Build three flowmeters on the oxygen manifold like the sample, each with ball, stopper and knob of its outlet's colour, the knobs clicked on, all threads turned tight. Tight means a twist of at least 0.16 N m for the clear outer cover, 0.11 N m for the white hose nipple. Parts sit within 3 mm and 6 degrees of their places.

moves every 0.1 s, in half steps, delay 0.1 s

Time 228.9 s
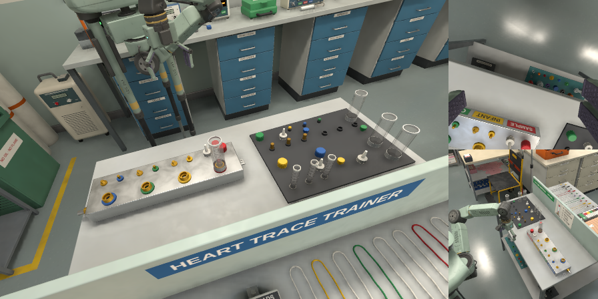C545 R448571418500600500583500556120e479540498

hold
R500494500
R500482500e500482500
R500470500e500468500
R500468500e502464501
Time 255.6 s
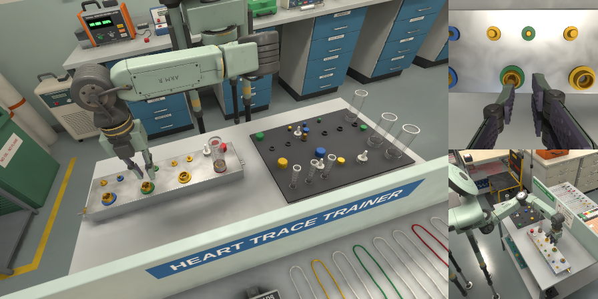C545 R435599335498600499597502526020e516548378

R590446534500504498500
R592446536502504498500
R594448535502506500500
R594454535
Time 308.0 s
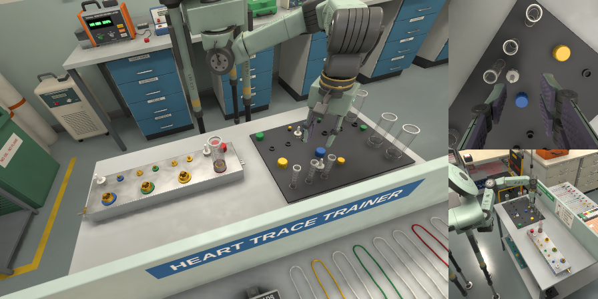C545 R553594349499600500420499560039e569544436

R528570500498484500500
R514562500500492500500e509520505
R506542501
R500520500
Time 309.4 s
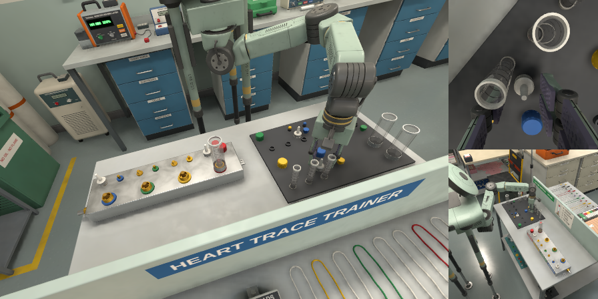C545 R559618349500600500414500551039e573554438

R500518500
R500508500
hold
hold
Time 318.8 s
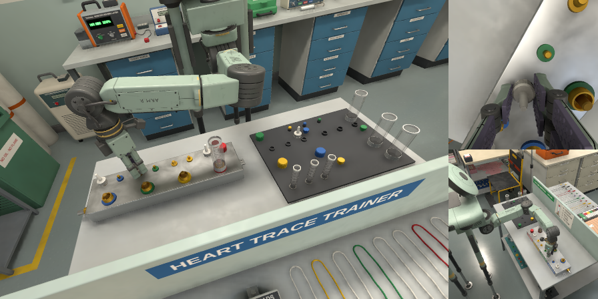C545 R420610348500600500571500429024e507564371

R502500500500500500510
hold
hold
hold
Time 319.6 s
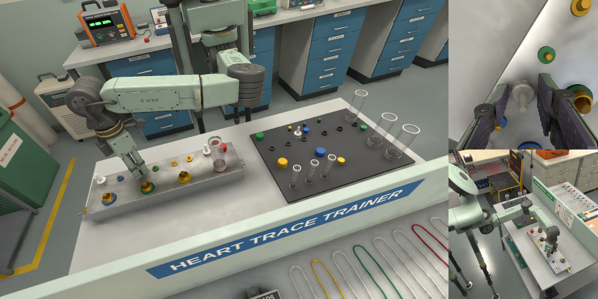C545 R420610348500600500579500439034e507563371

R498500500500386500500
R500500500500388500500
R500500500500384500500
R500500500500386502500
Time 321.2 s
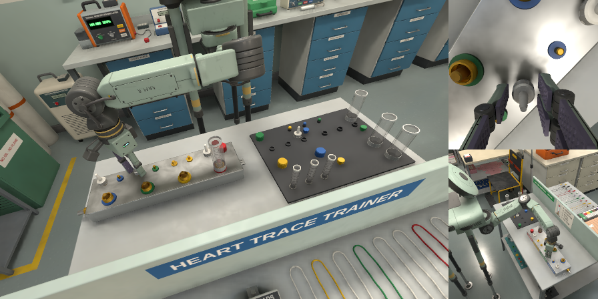C545 R421610348500600500413500550034e507548375

R500500500500388500500
R500500500500386500500e500504498
R500498500500386500500e500506498
R500502500500388500500
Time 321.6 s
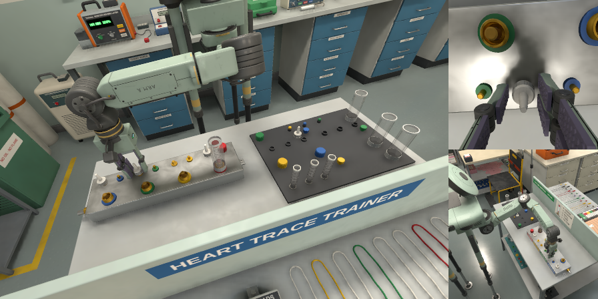C545 R420610348500600500405500470034e507548375

R500500500500396500500
R500498502500432500500
hold
hold
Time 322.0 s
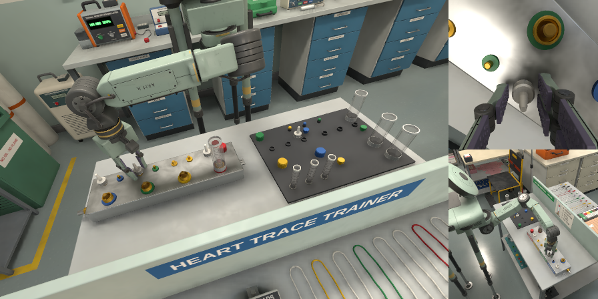C545 R420610348500600500445500416034e506546376

R500502500500500500483
hold
R500500500
hold
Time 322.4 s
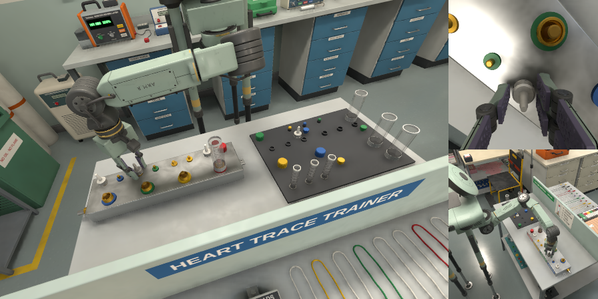C545 R420610348500600500447500415028e506546376

hold
hold
hold
R500500500500500500490
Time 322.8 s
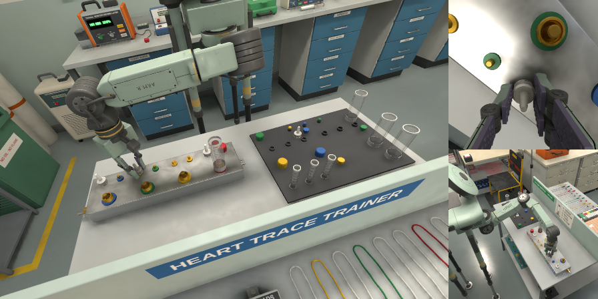C545 R420610348500600500447500415024e506546376

R500500500500508500500
R500500500500546500500
R500500500500588500500e503528490
R500500500500608500500
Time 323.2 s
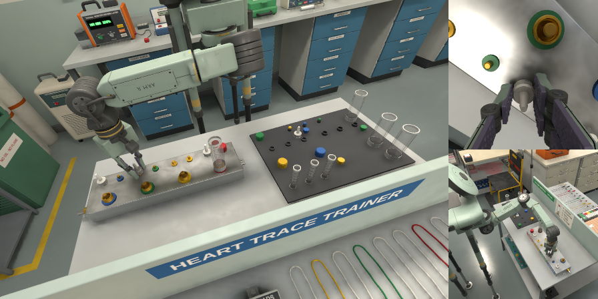C545 R420610348500600500436500423024e506546376

R500500500500612500500
R500500500500614500500
R500500500500616500500
R500500500500612500500
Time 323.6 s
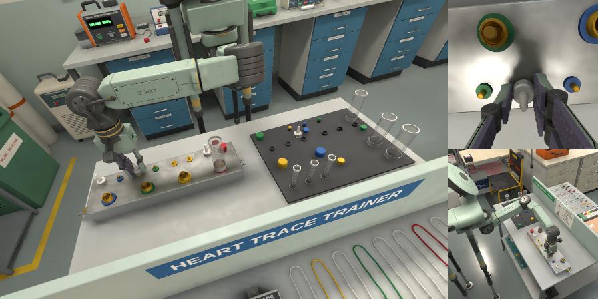C545 R421610348500600500400500492024e507552374

R500500500500612500500
R500500500500612500500
R500500500500614500500
R500500500500616500500
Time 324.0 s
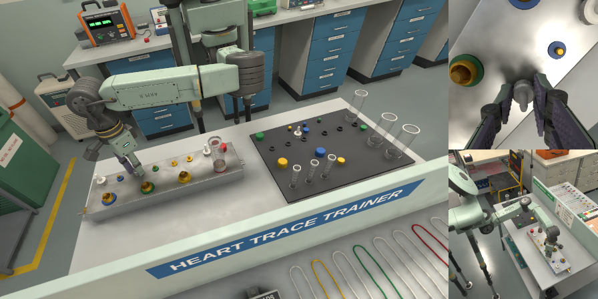C545 R421610348500600500426500567024e507557373

R500500500500612500500
R500500500500614500500
R500500502500612500500e501522496
R500500502500614500500
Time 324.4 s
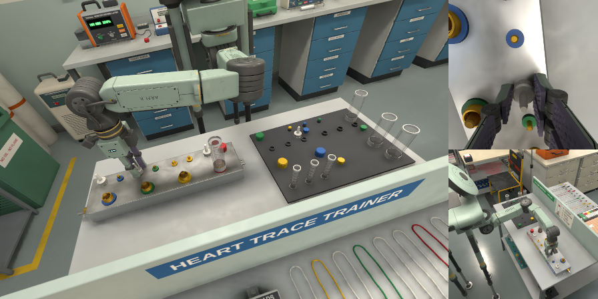C545 R420610348500600500489500599024e507560372

R500500502500614500500
R500500500500614500500
R500500500500616500500
R502500500500612500500e502498500
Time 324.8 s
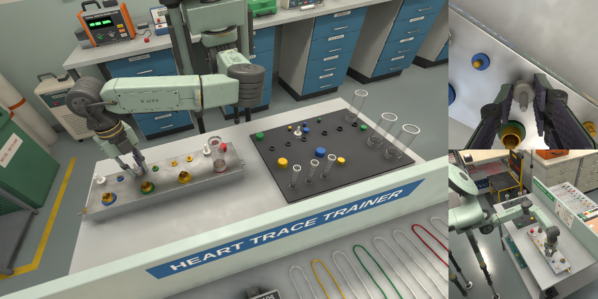C545 R420610348500600500573500568024e506564371

R502500500500616500500e502486502
R502500500500612500500
R502500500500612500500
R502500500500614500500
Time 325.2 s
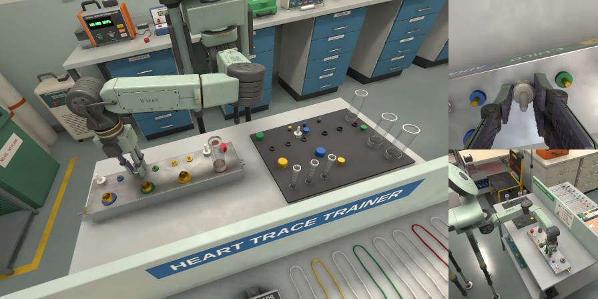C545 R420610348500600500600500503024e507563371

R502500500500606500500
R502500500500568500500
hold
hold
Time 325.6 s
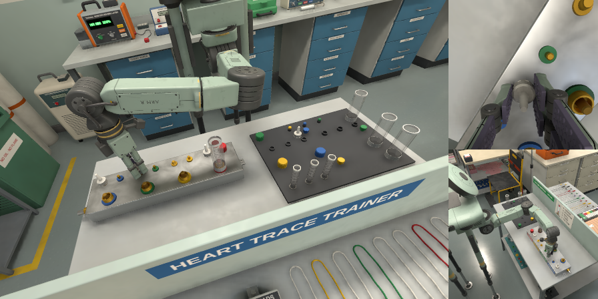C545 R420610348500600500572500431024e506566371

hold
R502500500500500500510
R502500500500500500509
hold
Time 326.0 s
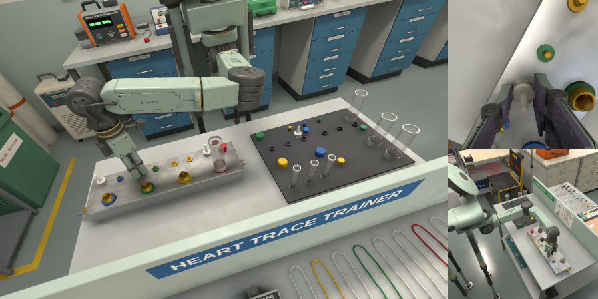C545 R420610348500600500570500429026e506566371

hold
hold
hold
R498500500500474500500
R498500500500430500500
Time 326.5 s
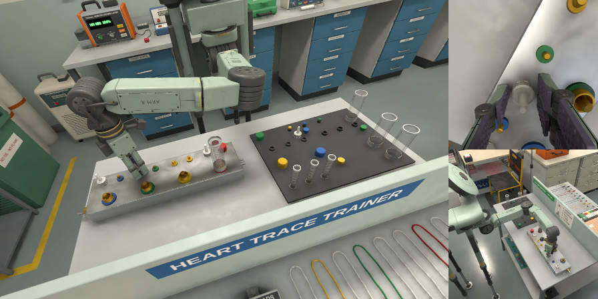C545 R421610348500600500571500429033e507566371

R500500500500400500500
R502500500500388500500
R502500500500386500500
R500498500500384500500
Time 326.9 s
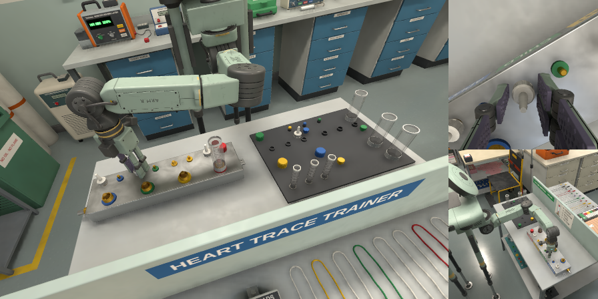C545 R421610348500600500599500483033e507563371

R498500500500386500500
R500500498500384500500
R500500500500386500500
R500500500500388502500e502490502
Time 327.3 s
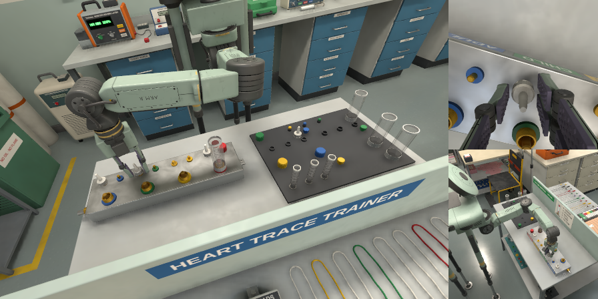C545 R420610348500600500579500562033e507559372

R500500500500386500500
R500500500500386500500
R500498500500386500500
R500500500500388500500
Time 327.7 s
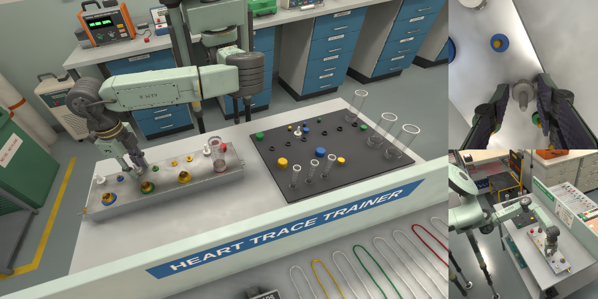C545 R420610348500600500508500600033e507556373

R500500500500388500500
R500500500500386500500
R500500500500384500500
R500500500500384500500
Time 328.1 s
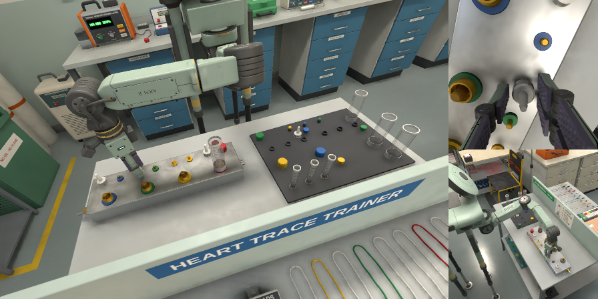C545 R420610348500600500433500575033e507551374

R500500500500388500500e499488504
R500498500500386500500e502502500
R500500500500388500500
R500500500500386500500e500500500
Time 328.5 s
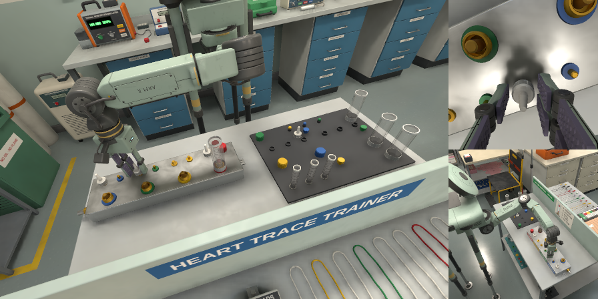C545 R420610348500600500400500501033e507549375

R500500500500386500500e502506498
R500502500500386500500
R500500500500408500500e497488504
R500498502500452500500
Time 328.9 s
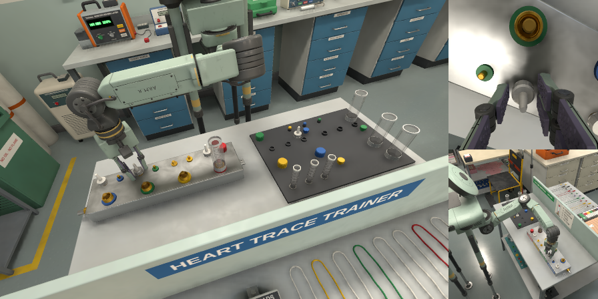C545 R421611348500600500430500428033e507548375

hold
hold
R500500500500500500484
hold
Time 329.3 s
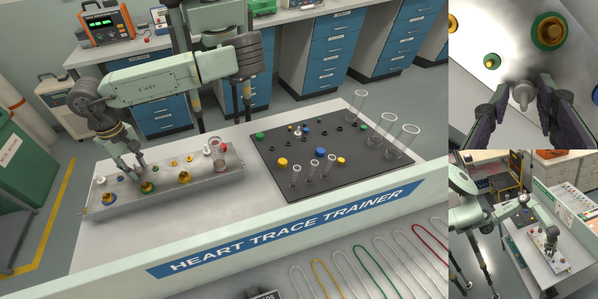C545 R420610348500600500447500415033e507547376

hold
hold
R500500500
hold
